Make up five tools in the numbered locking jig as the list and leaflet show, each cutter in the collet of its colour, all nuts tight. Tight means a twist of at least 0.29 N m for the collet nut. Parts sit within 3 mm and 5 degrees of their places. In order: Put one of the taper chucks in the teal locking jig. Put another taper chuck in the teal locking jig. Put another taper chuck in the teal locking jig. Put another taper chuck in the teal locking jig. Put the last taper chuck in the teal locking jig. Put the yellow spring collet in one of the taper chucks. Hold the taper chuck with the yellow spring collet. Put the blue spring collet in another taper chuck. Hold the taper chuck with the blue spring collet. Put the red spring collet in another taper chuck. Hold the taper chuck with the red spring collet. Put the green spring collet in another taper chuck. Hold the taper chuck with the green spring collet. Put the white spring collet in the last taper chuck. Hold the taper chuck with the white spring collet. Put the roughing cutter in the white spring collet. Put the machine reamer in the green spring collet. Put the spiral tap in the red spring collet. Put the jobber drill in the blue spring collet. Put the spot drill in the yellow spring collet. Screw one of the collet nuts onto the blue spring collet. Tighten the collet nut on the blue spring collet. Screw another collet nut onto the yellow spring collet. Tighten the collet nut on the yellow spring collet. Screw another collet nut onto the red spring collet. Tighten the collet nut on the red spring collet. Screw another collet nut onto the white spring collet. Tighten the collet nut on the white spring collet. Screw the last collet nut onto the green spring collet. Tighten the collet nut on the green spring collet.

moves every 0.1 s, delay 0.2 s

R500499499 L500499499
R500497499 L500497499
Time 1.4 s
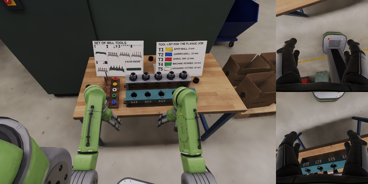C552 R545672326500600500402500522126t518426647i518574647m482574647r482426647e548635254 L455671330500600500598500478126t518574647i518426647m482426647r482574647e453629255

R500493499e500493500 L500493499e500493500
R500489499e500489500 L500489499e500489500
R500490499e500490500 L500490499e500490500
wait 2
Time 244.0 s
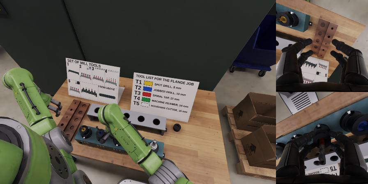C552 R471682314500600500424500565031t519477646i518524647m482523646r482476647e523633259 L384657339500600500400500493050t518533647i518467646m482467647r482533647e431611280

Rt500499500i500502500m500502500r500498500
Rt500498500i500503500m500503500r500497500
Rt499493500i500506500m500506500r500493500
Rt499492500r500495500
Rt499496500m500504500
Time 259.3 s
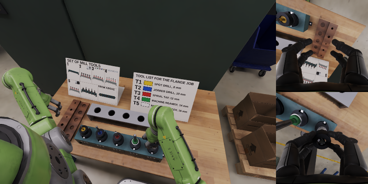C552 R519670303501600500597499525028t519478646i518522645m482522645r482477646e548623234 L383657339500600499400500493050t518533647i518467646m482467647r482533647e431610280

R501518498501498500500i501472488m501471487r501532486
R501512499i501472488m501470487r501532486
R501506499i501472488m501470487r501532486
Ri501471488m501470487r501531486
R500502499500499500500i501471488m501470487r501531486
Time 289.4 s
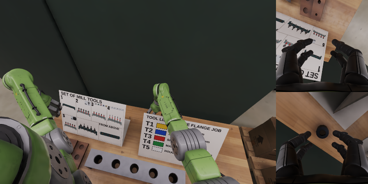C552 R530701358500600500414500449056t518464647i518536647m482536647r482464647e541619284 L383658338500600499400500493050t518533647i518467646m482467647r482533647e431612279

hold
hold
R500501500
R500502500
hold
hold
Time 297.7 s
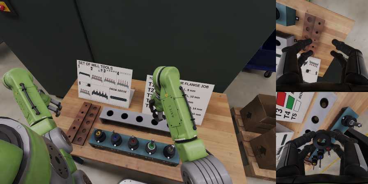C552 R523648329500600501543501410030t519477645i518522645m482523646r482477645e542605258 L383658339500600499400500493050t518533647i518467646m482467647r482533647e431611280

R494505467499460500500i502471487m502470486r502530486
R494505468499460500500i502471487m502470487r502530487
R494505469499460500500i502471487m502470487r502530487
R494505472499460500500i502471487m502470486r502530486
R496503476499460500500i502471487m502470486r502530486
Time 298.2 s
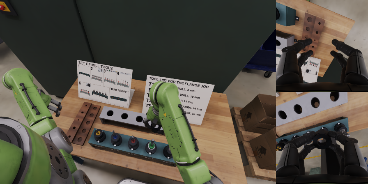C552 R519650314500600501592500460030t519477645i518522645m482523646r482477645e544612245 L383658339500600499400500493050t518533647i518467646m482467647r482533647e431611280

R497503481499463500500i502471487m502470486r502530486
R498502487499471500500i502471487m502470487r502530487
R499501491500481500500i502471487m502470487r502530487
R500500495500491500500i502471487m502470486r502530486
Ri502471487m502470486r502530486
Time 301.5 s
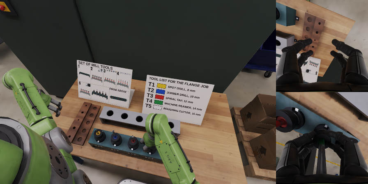C552 R516683304500600499595501530030t519477645i518522645m482523645r482477645e548630234 L383658339500600499400500493050t518533647i518467646m482467647r482533647e430611280

R500503499500557500500t499517494i503474489m503473489r503527489
R500503499499560500500i503474489m503473489r503527489
R500503499499560500500i503474489m503473489r503526489
R500503499499560500500i503474490m503473489r503526489
R500503499499560500500i503474490m503473489r503526489
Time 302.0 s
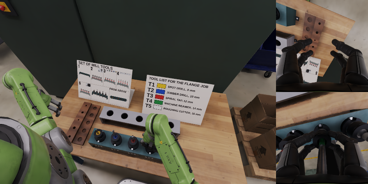C552 R516683304499600500587501451030t518477645i518523645m482523645r482477645e548633235 L383658339500600500400500493050t518533647i518467646m482467647r482533647e430611281

R500503499499560500500i503474490m503474489r503526489
R500503499499559500500i503474489m503474489r503526489
R500503499499560500500i503475490m503474490r503526490
R500503499499560500500i503475490m503474490r503526490
R500503499499560500500i503475490m503474490r503525490
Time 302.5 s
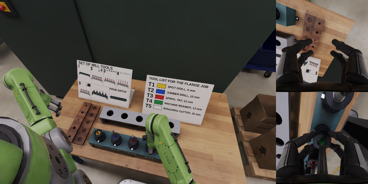C552 R516683304499600500501500400030t518477645i518523645m482523645r482477645e547637235 L383658339500600500400500493050t518533647i518467646m482467647r482533647e430611281

R500502499499560500500i503475490m503474490r503526490
R500502499499560500500i503475490m503474490r503526490
R500502499499560500500i503475490m503474490r503526490
R500502499499559500500t499516494i503475490m503474489r503526489
R500502499499560500500i503475490m503474489r503526489
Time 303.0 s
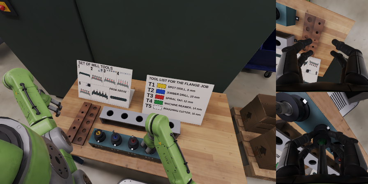C552 R516683304499600500419500441030t518477645i518523645m482523645r482477645e547641236 L383658339500600500400500493050t518533647i518467646m482467647r482533647e430611281

R500502499500560500500i503475490m503474489r503526489
R500502499500560500500t499517494i503475490m503474490r503526490
R500502499499560500500i503475490m503474490r503526490
R500502499499560500500i503475490m503475489r503526489
R500503499500560500500t500513496i502481493m502480493r502520493
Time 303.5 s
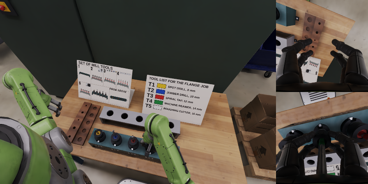C552 R516683304500600500413500549030t518477645i518522645m482523645r482477645e547644237 L383658339500600500400500493050t518533647i518467646m482467647r482533647e430611281

R500502499500560500500t500504499i501493498m501493498r501507498
R501502499500556500500t500499500i500501500m500501500r500500501
R501502498500537500500i500501500m500501500r500499500
R500502498500516500500t500499500i500502500m500502500r500499500
Rt500498500i500502500m500502500r500499500
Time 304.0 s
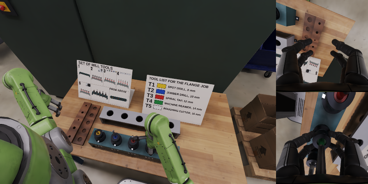C552 R516683304500600500494500600033t519475646i518524645m482524645r482475646e546646238 L383658339500600500400500493050t518533647i518467646m482467647r482533647e430611281

Rt500495500i500506500m500505500r500495500
Rt500494501i500506501m500506501r500494501
R501500499500486500500t500496501i500505501
R501499499500465500500i500503501
R501499499500449501500r500499500
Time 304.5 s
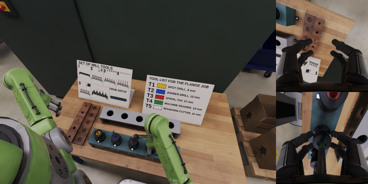C552 R516684303500600500500500600043t518470646i518529646m482529646r482471646e546647237 L383658339500600499400500493050t518533647i518467646m482467647r482533647e431611280

R501499499500444501500
R501500499500443500500i500501500
R501499499501443500500
R501499499501444500500
R501499498500444501500
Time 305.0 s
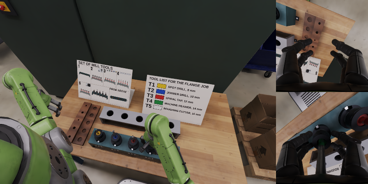C552 R516684303500600499420500561048t518468647i518532647m482532646r482468647e547645237 L383658339500600499400500493050t518533647i518467646m482467647r482533647e431611280

R500499499500443500500
R501500499500443500500
R501500499500443500500
R501499499500443501500
R501499498501444501500
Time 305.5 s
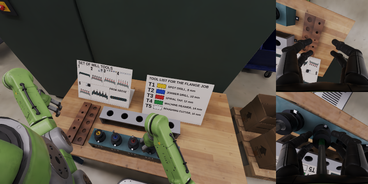C552 R516683303500600499406500466048t518468647i518532646m482532646r482468647e547642236 L383658339500600499400500493050t518533647i518467646m482467647r482533647e431611280

R501499499501444501500
R501499499501444500500
R500499499500443500500
R500499499501443500500
R501499499501443500500
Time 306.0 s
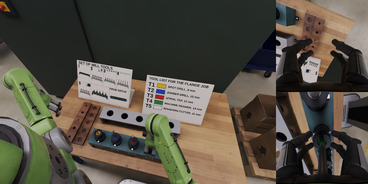C552 R516683303500600500478500402048t518468647i518532646m482532646r482468647e547639235 L383658339500600499400500493050t518533647i518467646m482467647r482533647e431611280

R501499498501444500500
R501499499500444501500
R501499498500443501500
R501499499501443500500
R500500499501443500500e501489498
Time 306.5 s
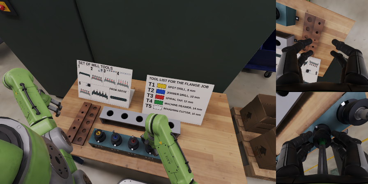C552 R516683304499600499571500429048t518468647i518532646m482532646r482468647e548635235 L383658339500600499400500493050t518533647i518467646m482467647r482533647e431611280

R501500499500444500500t500501500r500501500
R501499499500444501500t500506500i500494500m500494500r500506500
R501499498500444501500t500511500i500489500m500489500r500511500
R501499499501457501500t500506499i500491499m500492499r500509499
R501499499501478500500t500501500i500499500m500499500r500501500
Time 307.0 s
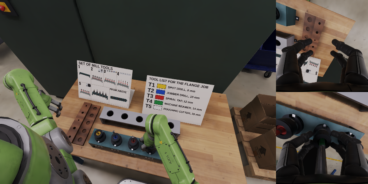C552 R516684303499600499598501521042t518472647i518529647m482529646r482471647e548631234 L383659339500600499400500492050t518533647i518467646m482467647r482533647e431611280

Rt500505499i500494499m500494499r500506499
Rt500514496i500483495m500483495r500517495
Rt500520493i500472490m500473490r500528489
Rt500521492i500471488m500471488r500529488
Rt499518493i500474489m500473489r500526489
R501497499t499516494i500477491m500476491r500523491
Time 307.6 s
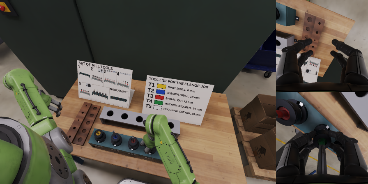C552 R516684303500600500587500548029t519478646i518523646m482523646r482478646e548630233 L383658339500600499400500493050t518533647i518467646m482467647r482533647e430611280

R501496499t499514495i500479492m500479492r500521492
Rt499513495i500481493m500480493r500520493
R500496499500500500500m500481493r500519493
Ri500482493
Rt499513496m500481494
R500496499500512500500i500482494
R500496499500533500500
R501497499500550500500
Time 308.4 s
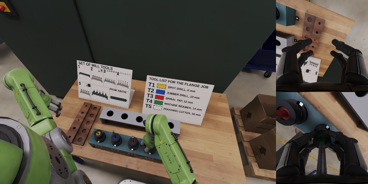C552 R516683303500600499588500548030t519478646i518523646m482524646r482477646e548630233 L383658339500600499400500493050t518533647i518467646m482467647r482533647e430611280

R501497499500556500500t499512496i500482494m500482494r500517494
R501497499500557500500i500483494
R501497499500557500500t499511496i500484494m500483494r500516494
R501497499500557499500
R501497499500557499500
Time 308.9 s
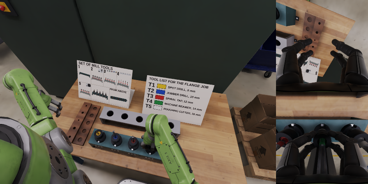C552 R516683303499600499596501471030t519478646i518523646m482524646r482477646e548633234 L383658339500600499400500492050t518533647i518467646m482467647r482533647e431611280

R501497499500556500500
R501497499500556500500
R501497499500557500500
R500497498500557500500
R500497499499557500500
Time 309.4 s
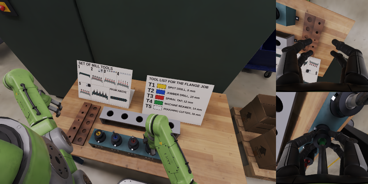C552 R516683303499600500528500404030t519478646i518523646m482524646r482477646e548637234 L383658339500600499400500493050t518533647i518467646m482467647r482533647e431611280

R500497499499556500500
R500497499500557500500
R500497499500557499500
R500497499499557500500
R500497499499557500500t499512496i501483494m501482494r501517494
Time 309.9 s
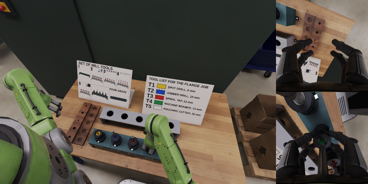C552 R516683303500600500434500425030t519478646i518523646m482524646r482477646e547641235 L383658339500600499400500493050t518533647i518467646m482467647r482533647e430611280

R500497499500556500500
R500497499500556500500
R501497499500557500500
R500497499500557500500
R500497499500557500500
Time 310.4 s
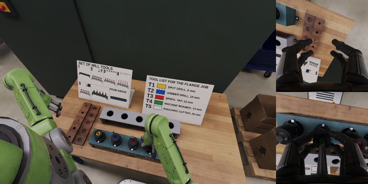C552 R516683303500600500401500516030t519478646i518523646m482524646r482477646e547644236 L383658339500600499400500493050t518533647i518467646m482467647r482533647e430611280

R500497499500557500500
R501497499500557500500t500506498i500492497m500491497r500509497
R500497499500557500500t500499500i500499500m500499500r500501500e500498501
R500497499500544500500i500501500m500501500r500499500
R501498498500523500500t500499500i500502500m500502500r500499500
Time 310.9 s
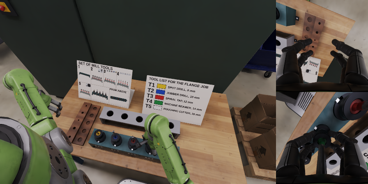C552 R516683303500600500452500588030t519477646i518523646m482524646r482477646e546646237 L383658339500600499400500493050t518533647i518467646m482467647r482533647e430611280

R501499498t500499500i500502500m500502500r500499500
Rt500498500i500503500m500502500r500499500
Rt499492500i500507500m500507500r500493500
Rt499494500i500507500m500506500r500493499
Ri500504500m500504500
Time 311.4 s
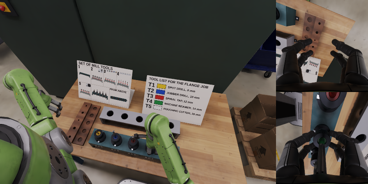C552 R516683304500600500500500600036t519474647i518526647m482527647r482473647e546645237 L383658339500600500400500492050t518533647i518467646m482467647r482533647e431611280

R501501498r500498500
hold
R501500498r500501500
hold
hold
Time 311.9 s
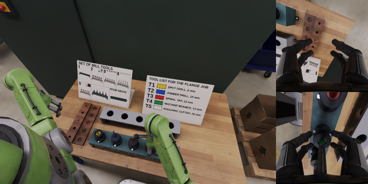C552 R516683303500600500500500600048t518468647i518532647m482532647r482467647e547646237 L383658339500600499400500493050t518533647i518467646m482467647r482533647e431611280

R501500499500478501500
R501500499500456501500
R501500498500445500500
R501499499501443500500
R500499499500443500500
R501499499500443500500
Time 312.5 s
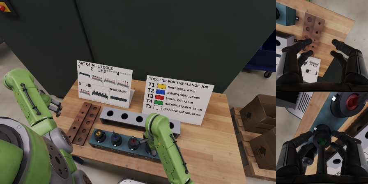C552 R517683303500600499453500588048t518468647i518532647m482532647r482468646e547645236 L383658339500600499400500493050t518533647i518467646m482467647r482533647e431611280

R501500498500444500500
R501500499501443501500
R500499499501443501500e501490497
R501499499500444500500
R501499498500444500500
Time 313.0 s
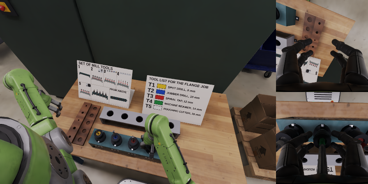C552 R517683303500600500400500507048t518468647i518532647m482532647r482468646e547642236 L383658339500600499400500493050t518533647i518467646m482467647r482533647e431611280

R501500499500444500500
R501500499501443500500
R500499499501443501500
R501499498500444501500
R501500499500444500500
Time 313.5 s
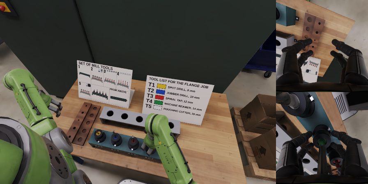C552 R517683303500600500440500420048t518468647i518532647m482532647r482468646e547637235 L383658339500600499400500493050t518533647i518467646m482467647r482533647e431611280

R501500499501444500500
R500500499501443501500
R501499499500443501500
R501499498500444500500
R501499499501444500500
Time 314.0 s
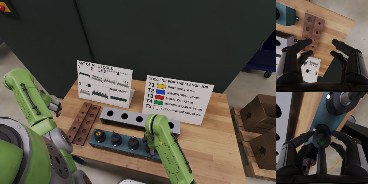C552 R516683303499600500536500407048t518468647i518532647m482532647r482468646e548634234 L383658339500600499400500493050t518533647i518467646m482467647r482533647e431611280

R501500499501443500500
R501499499501443501500
R501499498500443501500t500503500i500497500m500497500r500503500
R501499499500444500500t500509500i500491500m500491500r500508500
R501500499500447500500t500502500i500498500m500498500r500501500
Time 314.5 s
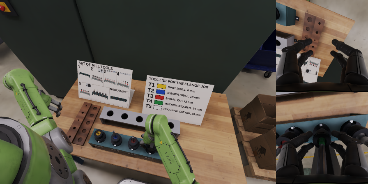C552 R516683303500600500598500480048t518468647i518532647m482532647r482468646e548630233 L383658339500600499400500493050t518533647i518467646m482467647r482533647e431611280

R500500499500466500500t500507498i500490498m500490498r500510498
Rt500513496i500481494m500481494r500519495
R501499499501498501500t500519493i500473490m500473490r500527491
Rt500514495i500479493m500481493r500518494
Rt500513496m500482494
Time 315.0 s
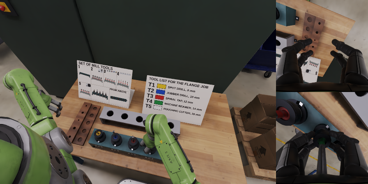C552 R516683303500600499588500548034t518476646i518525646m482523646r482476645e548627233 L383658339500600499400500493050t518533647i518467646m482467647r482533647e431611280

Rm500483494
Rt500515495i500478492m500480493r500520493
R500498499t499517494i500475490m500477491r500523491
R500497499t499519493i500472489m500474490r500526490
R500497499500500500500
Rt499516494i500475490m500477491r500522491
Rt499518493i500473489m500475489r500524490
hold
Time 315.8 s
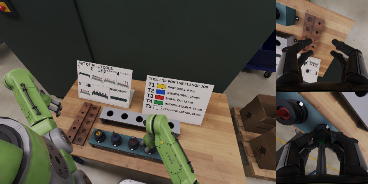C552 R516683303499600500587501549031t519477646i518524646m482522646r482478645e548627233 L383658339500600499400500493050t518533647i518467646m482467647r482533647e430611280

R500497499500512500500m500476490
R500497499500533500500
R500497499500550500500
R500497499500557500500
R500497499500557499500
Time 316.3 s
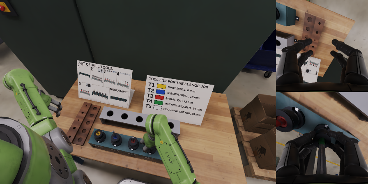C552 R516683303499600499598501521031t519477646i518524646m482522646r482478645e548628233 L383658339500600499400500493050t518533647i518467646m482467647r482533647e430611280

R501497499500557499500
R501497499500556500500
R501497499500557500500
R501497499500557500500
R501498499500557499500
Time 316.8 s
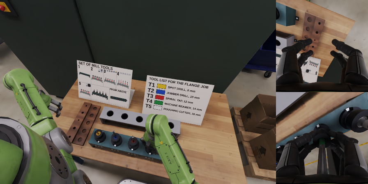C552 R516683303499600500570500429031t519477646i518524646m482522646r482478645e548632233 L383658339500600499400500493050t518533647i518467646m482467647r482533647e431611280

R501498499500557499500
R501497499500557500500t499517494i501474490r501523491
R501497499500556500500
R501498499499556500500
R501497498499557500500
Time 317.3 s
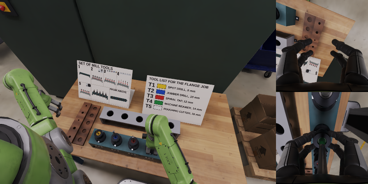C552 R516683303499600500477500403031t519477646i518524646m482522646r482478645e548637234 L383658339500600499400500493050t518533647i518467646m482467647r482533647e431611280

R501497498499557500500
R501498498500557500500
R501498498500557500500
R501498498500557500500
R501498498499556500500
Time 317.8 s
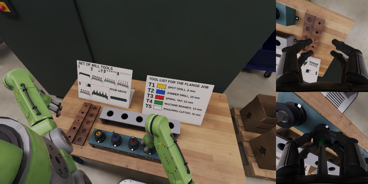C552 R516684303500600500406500467031t519477646i518524646m482522646r482478645e547640235 L383658339500600499400500493050t518533647i518467646m482467647r482533647e431611280

R501497498499556500500i501475490m501477491r501523491
R501498498500557500500
R500498499500557500500
R500498498500557500500
R500498498500556500500t500509497i500487496m500488496r500512496
